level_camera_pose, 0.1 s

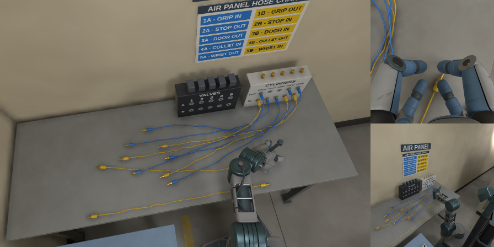R 373 1150 429, 52 78 34, -9 45 -89, 32, tips 0 -26 157, 26 0 157, 0 26 157, -25 0 158. Base. Camera 1226, 0 89 45, 100 -1 0
R593788357552578534491545411032t500500500i500500500m500500500r500500500 B500500500

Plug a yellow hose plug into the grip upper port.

R591788357565571526480549415033
